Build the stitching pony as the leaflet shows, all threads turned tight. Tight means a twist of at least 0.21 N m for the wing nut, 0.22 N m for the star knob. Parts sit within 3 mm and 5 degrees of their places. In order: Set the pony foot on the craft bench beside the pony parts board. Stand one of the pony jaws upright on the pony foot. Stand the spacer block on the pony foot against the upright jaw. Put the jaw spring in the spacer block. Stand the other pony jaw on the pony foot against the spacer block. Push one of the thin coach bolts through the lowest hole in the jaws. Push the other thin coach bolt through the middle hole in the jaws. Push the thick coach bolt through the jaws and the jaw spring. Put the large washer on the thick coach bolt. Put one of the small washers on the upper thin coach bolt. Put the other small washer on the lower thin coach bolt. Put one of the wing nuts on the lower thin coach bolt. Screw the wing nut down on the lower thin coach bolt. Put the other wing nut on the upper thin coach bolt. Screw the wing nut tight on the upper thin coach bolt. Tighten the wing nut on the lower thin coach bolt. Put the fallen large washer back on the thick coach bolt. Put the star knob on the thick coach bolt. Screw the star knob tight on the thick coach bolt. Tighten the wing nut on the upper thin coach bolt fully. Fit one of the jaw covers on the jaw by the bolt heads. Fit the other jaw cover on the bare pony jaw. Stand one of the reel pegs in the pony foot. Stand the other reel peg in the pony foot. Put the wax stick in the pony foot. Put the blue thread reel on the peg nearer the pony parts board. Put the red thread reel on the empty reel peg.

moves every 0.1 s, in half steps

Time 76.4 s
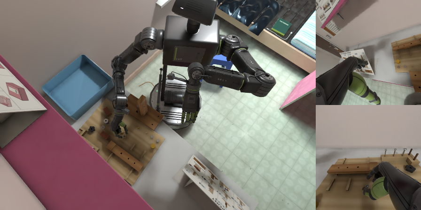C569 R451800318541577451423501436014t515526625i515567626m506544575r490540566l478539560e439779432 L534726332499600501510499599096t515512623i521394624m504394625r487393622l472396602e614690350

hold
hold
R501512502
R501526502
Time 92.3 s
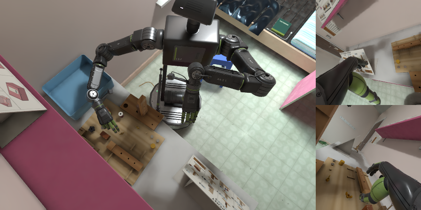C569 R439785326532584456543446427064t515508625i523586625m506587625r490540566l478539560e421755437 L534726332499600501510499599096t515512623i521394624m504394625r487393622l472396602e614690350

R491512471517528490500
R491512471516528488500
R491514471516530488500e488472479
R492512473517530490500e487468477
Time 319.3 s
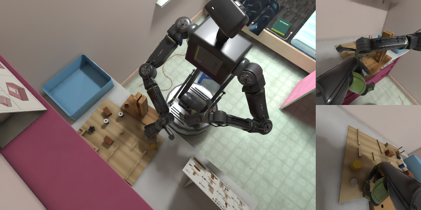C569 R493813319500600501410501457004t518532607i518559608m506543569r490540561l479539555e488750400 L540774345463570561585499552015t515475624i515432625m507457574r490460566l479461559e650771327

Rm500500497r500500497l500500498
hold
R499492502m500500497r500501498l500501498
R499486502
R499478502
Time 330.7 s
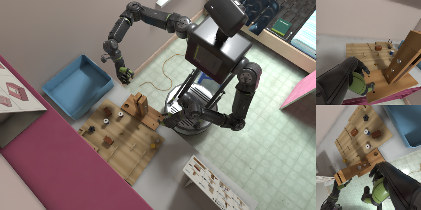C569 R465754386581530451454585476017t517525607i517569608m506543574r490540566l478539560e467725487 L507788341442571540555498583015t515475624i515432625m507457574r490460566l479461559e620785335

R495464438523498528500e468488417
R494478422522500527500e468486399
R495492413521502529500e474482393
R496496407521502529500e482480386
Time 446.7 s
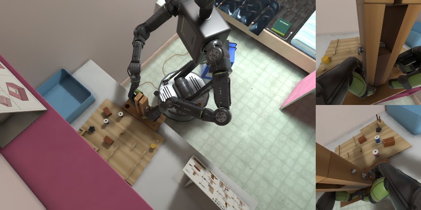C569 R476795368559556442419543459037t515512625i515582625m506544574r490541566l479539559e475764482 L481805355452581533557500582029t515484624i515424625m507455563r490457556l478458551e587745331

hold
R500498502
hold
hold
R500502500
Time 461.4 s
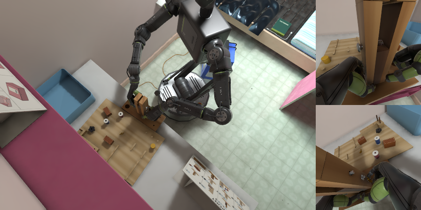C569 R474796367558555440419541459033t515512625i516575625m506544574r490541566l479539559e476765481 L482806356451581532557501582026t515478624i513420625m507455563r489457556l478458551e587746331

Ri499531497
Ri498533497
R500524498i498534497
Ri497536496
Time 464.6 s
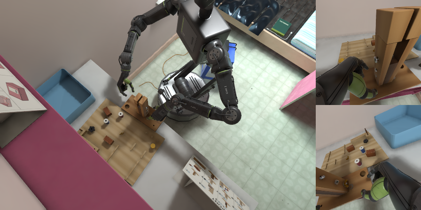C569 R455795389548563440413528460025t515519625i515574625m506544574r490540566l479539559e470763501 L492791351457586529551497586043t515493624i516413625m506456574r490459565l479461559e595735329

R469498602500500528500 L523394508497488486500r500501501
R477494604500500528500e501488602 L519392508499492490500r500500501
R485492605500498526500 L515390507499496492500
R491492608500498526500 L509390507
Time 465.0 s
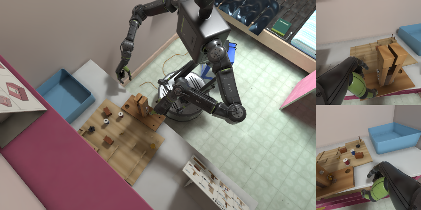C569 R450794412535572440409510459025t515519625i515574625m506544574r490540566l479539559e471761523 L496768352461589525546495589043t515493624i516413625m506456574r490460566l479461559e596728328

R495492608502498528500 L504390504500504502500
R497494606502500528500 L494392501501508508500
R497496606502500526500 L482396498503512514500
R497498606504500526500 L472410496505514516500
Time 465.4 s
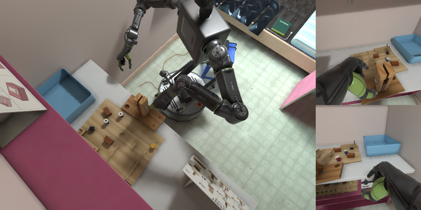C569 R448793435519579441409491459025t515519625i515574625m506544574r490540566l479539559e479757545 L494745352457585529552497585043t515493624i516413625m506456574r490460566l479461559e596724328

R497500606504500528500 L466432493505514516500e492486497
R497502606503500530500 L472456494503510514500e496490500
R499504606505500531500 L486478497501506508500
R500504600505500531500
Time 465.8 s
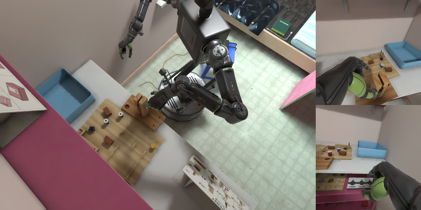C569 R447794458500583444413472458025t515519625i515574625m506544574r490540566l479539559e490747564 L489737351453581534558499582043t515493624i516413625m506456574r490460566l479461559e595722328

R499502586504500528500
R497502578504500526500
R496502570506502527500e535460533
R494500566506502529500e526454526
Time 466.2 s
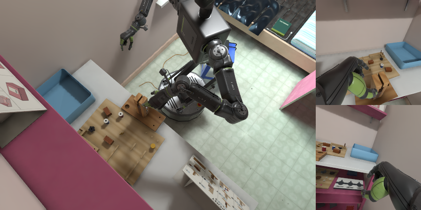C569 R446795475482584448421457457025t515519625i515574625m506544574r490540566l479539559e500738574 L489737351452581534558500582043t515493624i516413625m506456574r490460566l479461559e595722328

R493494562506502529500
R491486561507502531500
R489476555507504535500
R490462541505502537500
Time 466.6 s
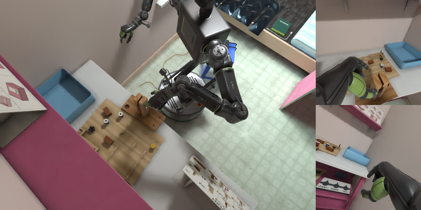C569 R443791487462579453432441456025t515519625i515574625m506544574r490540566l479539559e501724577 L489737351452581534558500582043t515493624i516413625m506456574r490460566l479461559e595722328

R489452531503502534500
R488452521504502528500
R491460513504504520500
R495476508503502512500
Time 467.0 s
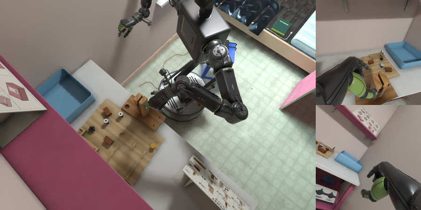C569 R440782491447572456444431455025t515519625i515574625m506544574r490540566l479539559e496710573 L489737351452581534558500582043t515493624i516413625m506456574r490460566l479461559e595722328

hold
hold
hold
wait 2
R504498500 L502500498
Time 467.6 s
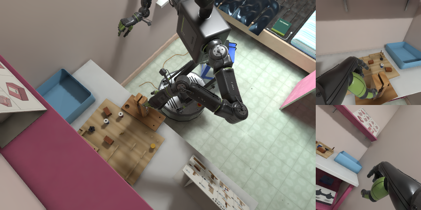C569 R440781492446572456445430455025t515519625i515574625m506544574r490540566l479539559e496709573 L489737351452581534558500582043t515493624i516413625m506456574r490460566l479461559e595722328

hold
hold
R502498500
Re506504504
Re515514511
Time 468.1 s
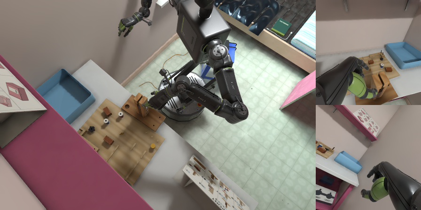C569 R440781492446572456444430455025t515519625i515574625m506544574r490540566l479539559e496709573 L489737351452581534558500582043t515493624i516413625m506456574r490460566l479461559e595722328

Re521518516
Re517518511
Re517516511
hold
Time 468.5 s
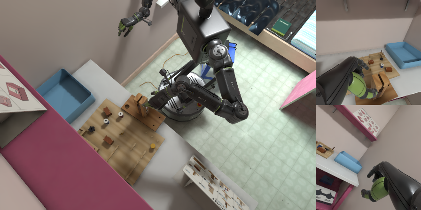C569 R440781492446572456444430455025t515519625i515574625m506544574r490540566l479539559e500713576 L489737351452581534558500582043t515493624i516413625m506456574r490460566l479461559e595722328

R500498498e511514507
Re511514507
hold
hold
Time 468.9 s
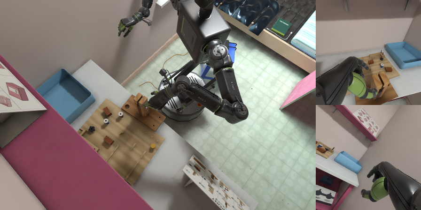C569 R440781492446572456444430455025t515519625i515574625m506544574r490540566l479539559e502715577 L489737351452581534558500582043t515493624i516413625m506456574r490460566l479461559e595722328

Re508508505
hold
hold
Re506508504
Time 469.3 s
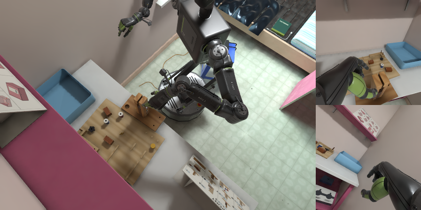C569 R440781492446572456444430455025t515519625i515574625m506544574r490540566l479539559e503716578 L489737351452581534558500582043t515493624i516413625m506456574r490460566l479461559e595722328

hold
hold
hold
hold
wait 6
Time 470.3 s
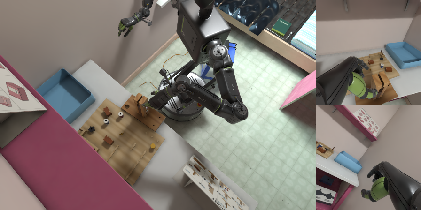C569 R440781492446572456444430455025t515519625i515574625m506544574r490540566l479539559e504717578 L489737351452581534558500582043t515493624i516413625m506456574r490460566l479461559e595722328

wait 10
B501501502
B504506511
R500498500 B510514526
B517523542
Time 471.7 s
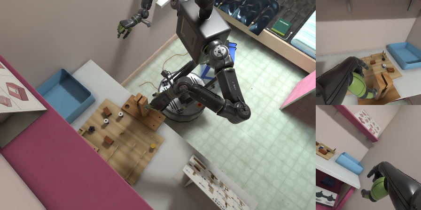C569 R439781485448571453446430453025t515519625i515574625m506544574r490540566l479539559e499717572 L493737347451581532555500584043t515493624i516413625m506456574r490460566l479461559e599722325

B522530555
B524535564
B526538569
B526538569
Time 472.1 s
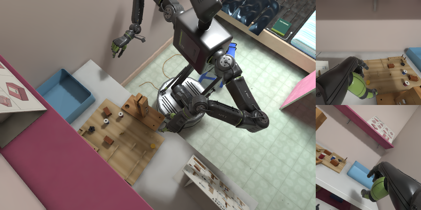C569 R433781442457572445456430444025t515519625i515574625m506544574r490540566l479539559e477717540 L512738315446581523538499592043t515493624i516413625m506456574r490460566l479461559e621722316

B524535564
B520530555
B516524544
B511515528
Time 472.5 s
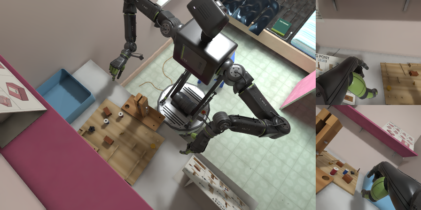C569 R436781403467572439466431437025t515519625i515574625m506544574r490540566l479539559e462717508 L535738291443581514522499597043t515493624i516413625m506456574r490460566l479461559e642722311

B505506511
hold
hold
hold
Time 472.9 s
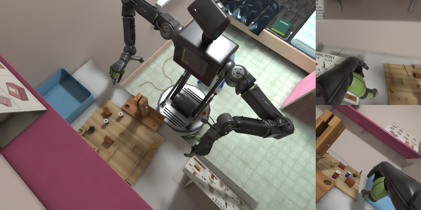C569 R437781400468572438467430436025t515519625i515574625m506544574r490540566l479539559e461717504 L538737290443581512521500598043t515493624i516413625m506456574r490460566l479461559e645722310

hold
hold
hold
hold
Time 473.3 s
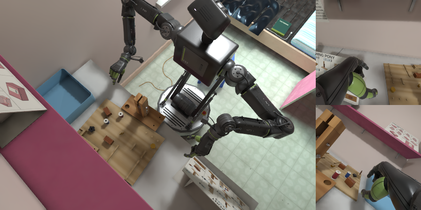C569 R437781399468572438467430436025t515519625i515574625m506544574r490540566l479539559e461717503 L538738289443581512520500598043t515493624i516413625m506456574r490460566l479461559e645722310

hold
R484512491503510499500
R467524482506520497500
R450526482509526496500
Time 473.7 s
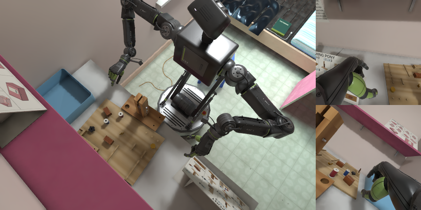C569 R433784397465573442462432437025t515519625i515574625m506544574r490540566l479539559e459721502 L538737290443581512520500598043t515493624i516413625m506456574r490460566l479461559e645722310

R440522488514530496500
R430514499516532495500
R424500511519530494500
R415486522521526491500
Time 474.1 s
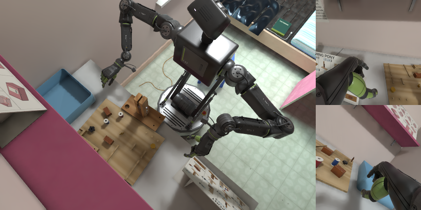C569 R418788398457581459446441440025t515519625i515574625m506544574r490540566l479539559e457727498 L538738289443581512520500598043t515493624i516413625m506456574r490460566l479461559e645722310

R410474528522522489500
R406466531522516489500
R407464529521508486500
R415466522518502483500
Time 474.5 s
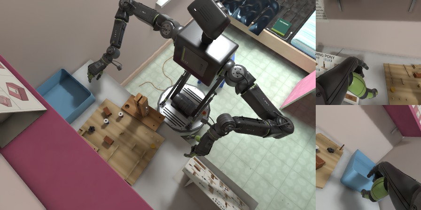C569 R398782404461589478434456439025t515519625i515574625m506544574r490540566l479539559e456724498 L538737289443581512520500598043t515493624i516413625m506456574r490460566l479461559e645722310

R423470515517498482500
R428476511515494481500
R433484507511490479500
R434490505510486478500
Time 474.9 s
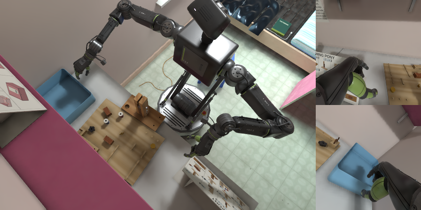C569 R382777407475596486431472433025t515519625i515574625m506544574r490540566l479539559e453727492 L538737290443581512520500598043t515493624i516413625m506456574r490460566l479461559e645722310

R444496502506486481500
R457500500504488484500
R477502501503492490500
hold
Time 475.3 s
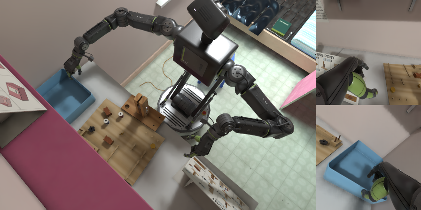C569 R372778407489599487434483427025t515519625i515574625m506544574r490540566l479539559e448731483 L537738289443581512520500598043t515493624i516413625m506456574r490460566l479461559e645722310

hold
hold
R502498501
hold
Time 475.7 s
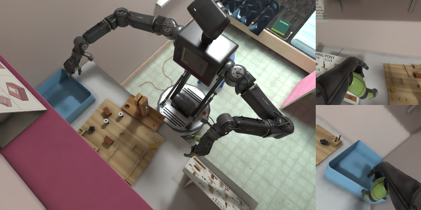C569 R372778408489599488434483426025t515519625i515574625m506544574r490540566l479539559e448731483 L538737290443581512520500598043t515493624i516413625m506456574r490460566l479461559e645722310

R500506500
R503524499
R503540499
R502548501
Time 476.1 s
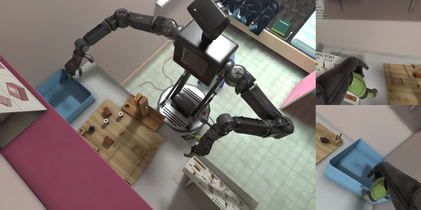C569 R372783407489599488434483426025t515519625i515574625m506544574r490540566l479539559e448733482 L538737289443581512520500598043t515493624i516413625m506456574r490460566l479461559e645722310

R504544505
R512534511
R519518519
R528506529500500500500
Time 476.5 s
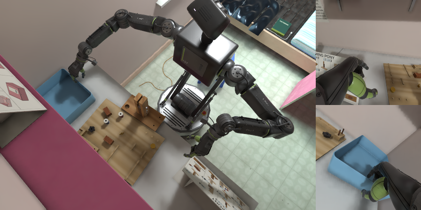C569 R374791410488599488434483426025t515519625i515574625m506544574r490540566l479539559e449734484 L538738289443581512520500598043t515493624i516413625m506456574r490460566l479461559e645722310

R536498535
R540498540
R542498541
R543498542
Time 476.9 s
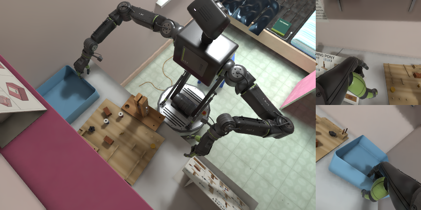C569 R382791418488599488434483427026t515519625i515575626m506544574r490540566l479539559e454728494 L538737290443581512520500598043t515493624i516413625m506456574r490460566l479461559e645722310

R542498541
R542498541i500498500
R542498541
R542498541
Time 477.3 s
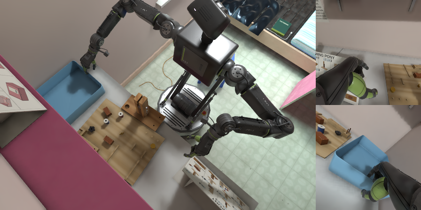C569 R390791427488599488434483427025t515519625i515575626m506544574r490540566l479539559e459719502 L538737289443581512520500598043t515493624i516413625m506456574r490460566l479461559e645722310

R542498541
R542498541e527466526
R540498540
R537498536
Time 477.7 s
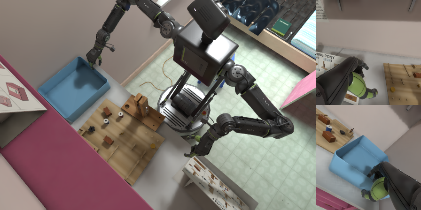C569 R399791435488599488434483427025t515519625i515575626m506544574r490540566l479539559e465711507 L538738290443581512520500598043t515493624i516413625m506456574r490460566l479461559e645723310

R529498530i500498499
R517498516
hold
Ri500499500
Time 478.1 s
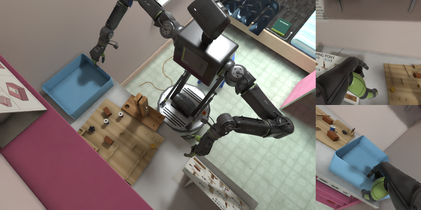C569 R403791440488599488434483427025t515519625i515574625m506544574r490540566l479539559e468708509 L538737290443581512520500598043t515493624i516413625m506456574r490460566l479461559e645722310

hold
hold
R501496498
R502496496
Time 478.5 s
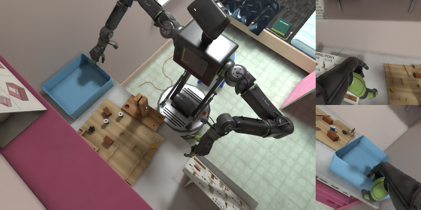C569 R403791439489599488434483427025t515519625i515573625m506544574r490540566l479539559e468708509 L538737290443581512520500598043t515493624i516413625m506456574r490460566l479461559e645722310

Ri500500501
Ri500501501
Ri500501500
hold
Rt500504500i500494500
R493490492t500507500i500493500
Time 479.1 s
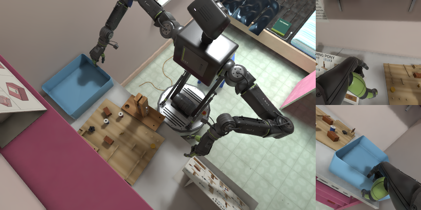C569 R403790439489599488434483427022t515521625i515572626m506544574r490540566l479539559e468708509 L538737290443581512520500598043t515493624i516413625m506456574r490460566l479461559e645722310

R484478480t500506499i500495499m500500499r500500499
R485450481t501511498i501491498m500500497r500500497l500500498
R493418487t501512497i501489497l501500497
R506414467500492496500t500502501i500498501m500500502r500500501l500500501
